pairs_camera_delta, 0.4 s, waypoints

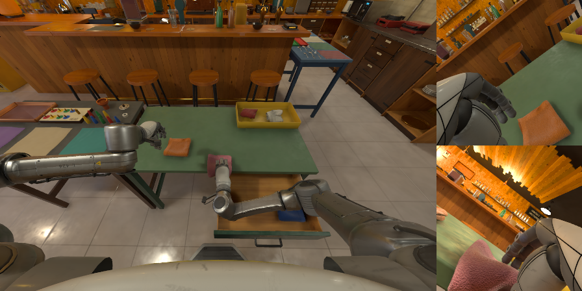R 8 122 792, 0 -9 100, 1 -100 -9, 41, tips 14 21 134, 25 78 135, 6 78 135, -12 78 131. L -254 -19 644, 1 49 87, -1 87 -49, 42, tips 14 -22 134, 25 -79 135, 7 -80 135, -11 -80 131. Base. Head 0 50. Camera 1515, 0 -64 -77

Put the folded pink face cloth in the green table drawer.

R: position x=+0 y=+0 z=-1 rotation rx=+0.7 ry=+0.0 rz=+0.0 grip=-14 thumb thumb_x=+1 thumb_y=+7 thumb_z=+0 index index_x=+0 index_y=-7 index_z=+0 middle middle_x=+0 middle_y=-8 middle_z=+0 ring ring_x=+0 ring_y=-7 ring_z=+0 | L: position x=+0 y=+0 z=+0 grip=+1 thumb thumb_x=+0 thumb_y=+0 thumb_z=+0 index index_x=+0 index_y=-1 index_z=+0 middle middle_x=+0 middle_y=+1 middle_z=+0
